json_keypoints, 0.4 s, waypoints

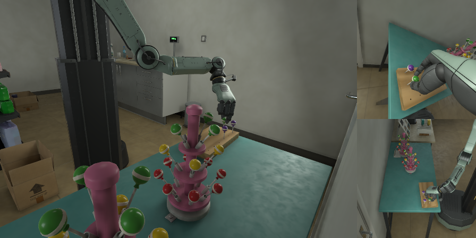R 372 490 91, 0 0 -100, 92 -38 0, 8, tips 20 38 148, 21 78 150, 8 52 87, -13 49 77. Base. Camera 993 -219 418, -77 54 -35, 57 82 3
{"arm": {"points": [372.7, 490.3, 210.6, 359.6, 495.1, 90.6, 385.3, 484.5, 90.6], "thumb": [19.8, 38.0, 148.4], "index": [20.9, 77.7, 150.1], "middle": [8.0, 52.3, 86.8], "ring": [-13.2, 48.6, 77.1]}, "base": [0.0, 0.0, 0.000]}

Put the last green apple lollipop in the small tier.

{"arm": {"points": [378.0, 453.5, 281.3, 375.9, 460.8, 161.2, 393.9, 452.3, 162.0], "thumb": [19.8, 48.2, 146.3], "index": [21.8, 68.7, 148.1], "middle": [8.0, 52.3, 80.6], "ring": [-13.2, 48.6, 72.0]}, "base": [-0.1, -0.1, 0.000]}
